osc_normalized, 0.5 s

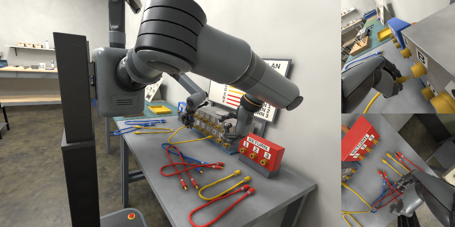R 370 -329 1055, -9 86 -50, 4 -49 -87, 47, tips 17 15 124, 26 78 125, 6 79 124, -13 40 67. L 524 93 879, 22 -10 -97, 2 -99 11, 7, tips 16 -37 122, 25 -62 124, 6 -58 124, -14 -43 57. Base. Camera -91 -737 1279, 46 83 -30, 88 -46 8

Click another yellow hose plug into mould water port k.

[0.000, 0.000, 0.000, 0.000, 0.000, 0.000, 0.01, 0.000, 0.000, 0.000, 0.000, 0.000, 0.000, 0.000, 0.000, 0.000, 0.000, 0.000, 0.000, 0.071, 0.001, -0.005, 0.000, 0.000, 0.000, 1.00, 0.000, 0.000, 0.000, 0.000, 0.000, 0.000, 0.000, 0.000, 0.000, 0.000, 0.000, 0.000, 0.000, 0.000, 0.000]
